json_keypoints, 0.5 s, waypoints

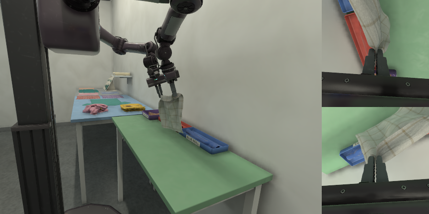R 491 -53 258, 34 -1 -94, 32 94 11, 3. L 493 119 226, 34 0 -94, -89 31 -32, 3. Base. Camera 72 -785 365, 42 89 -21, 91 -42 3
{"right": {"points": [450.6, -51.9, 371.0, 487.6, -63.5, 256.9, 495.0, -42.0, 259.4]}, "left": {"points": [452.3, 118.9, 338.4, 483.0, 122.1, 221.8, 503.5, 115.1, 229.3]}, "base": [0.0, 0.0, 0.000]}

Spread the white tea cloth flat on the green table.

{"right": {"points": [450.6, -52.0, 371.0, 487.3, -64.6, 256.8, 495.4, -41.0, 259.5]}, "left": {"points": [452.3, 118.8, 338.4, 482.1, 122.4, 221.5, 504.2, 114.8, 229.5]}, "base": [0.0, 108.1, -0.002]}
